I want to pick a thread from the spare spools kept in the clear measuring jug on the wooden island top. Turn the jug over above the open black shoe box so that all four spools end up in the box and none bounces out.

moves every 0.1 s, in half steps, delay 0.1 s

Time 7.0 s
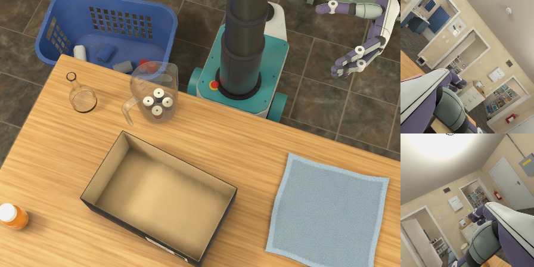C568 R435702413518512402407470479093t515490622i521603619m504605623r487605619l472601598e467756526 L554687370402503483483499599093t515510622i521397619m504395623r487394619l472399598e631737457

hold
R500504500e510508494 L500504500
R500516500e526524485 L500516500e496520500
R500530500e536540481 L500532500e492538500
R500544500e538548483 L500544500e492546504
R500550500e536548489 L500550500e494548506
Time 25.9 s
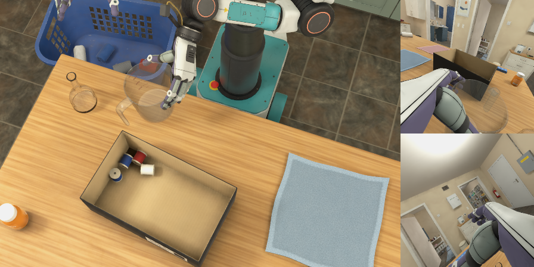C568 R436727413518512402407470479093t515490622i521603619m504605623r487605619l472601598e484785516 L469776393428563471462500593093t517520618i522390615m504395623r488401620l472402601e568778447

L516484506t498507495i500489493m500487491r500487495l500487491
L526474509t497507494i499488491m500486491r500480489l499485488e520500494
L542458517t499508492i499488490m500486490r500481488l498486487e530500493
L559444525t502509492i499491491m500489491r500483488l497488487e534500497
L565436528t504508493m500489491r500491493l498493492e534500499
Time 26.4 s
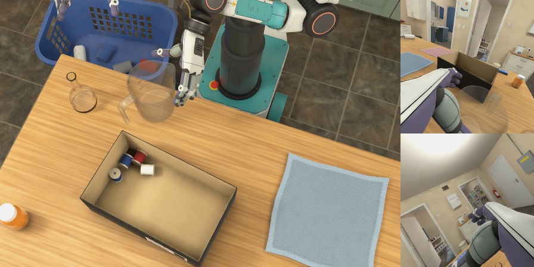C568 R435727413518512403407470479093t515490622i521603619m504605623r487605619l472601598e483785516 L475770395428563471462500593093t511529613i521375605m504379612r488380610l471385588e572778446

L565436526t502505495r500493493l498496494e530500497
L555448521i500499499m500496496l499497495e522500495
L538462515e514500496
L520480510t501501499l500499499e508498496
Le504500498
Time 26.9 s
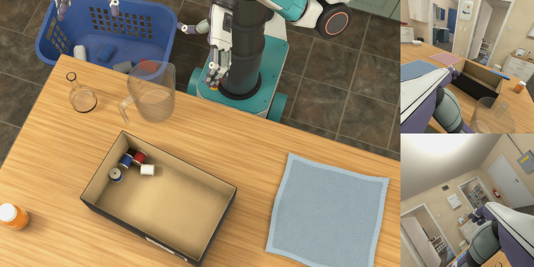C568 R436727413518512403407470479093t515490622i521603619m504605623r487605619l472601598e483784516 L491755401428563471462500593093t514536606i521370599m504368603r488368600l468377577e579778446

L500498500
Ll500500499
hold
hold
Ll500500501
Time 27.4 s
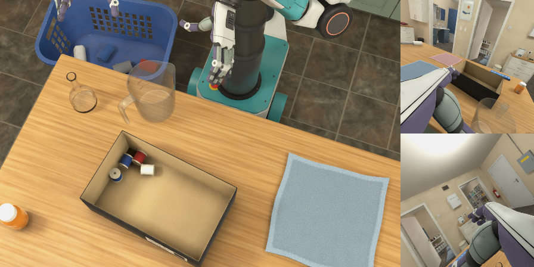C568 R436727413519512403407470478093t515490622i521603619m504605623r487605619l472601598e484784516 L492754402428563471462500593093t514536605i521370599m504368603r488368600l468376577e580778446

hold
L498500500
Ll500500499
hold
hold
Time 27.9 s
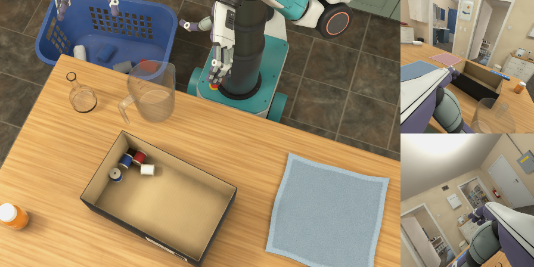C568 R435727413518512402407470479093t515490622i521603619m504605623r487605619l472601598e484784516 L491754402428563471462500593093t514536605i521370599m504368603r488368600l468377577e579778445

hold
hold
hold
hold
hold
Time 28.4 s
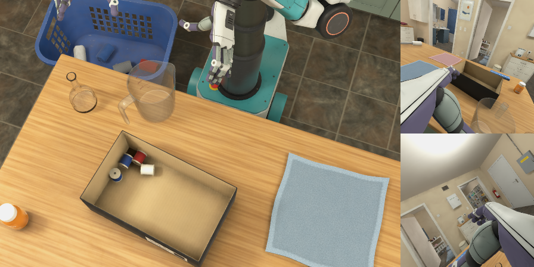C568 R435727413518512402407470479093t515490622i521603619m504605623r487605619l472601598e483784516 L491754401428563471463500593093t514536605i521370599m504368603r488368600l468376576e579778445

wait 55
R502498502
L502500500
hold
hold
hold
hold
hold
hold
hold
hold
L500498500
hold
hold
hold
hold
hold
hold
hold
hold
hold
hold
hold
hold
hold
L498500500
hold
hold
hold
hold
hold
hold
hold
hold
hold
hold
hold
hold
hold
hold
hold
hold
R504498502
L502500500
L502500498
hold
hold
hold
hold
hold
hold
hold
hold
hold
hold
hold
hold
hold
hold
hold
hold
hold
R500498504 L500498504
hold
R498500500 L498500500
done
